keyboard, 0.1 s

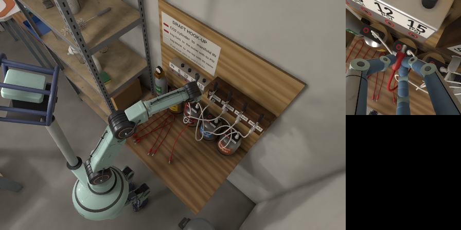R 124 1037 714, 14 86 50, 71 26 -65, 6, tips 0 -23 145, 6 1 147, -4 2 146. Base. Camera 1444, 0 87 49, 100 0 0

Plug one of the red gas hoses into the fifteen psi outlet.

> d1 f6 w1 z31
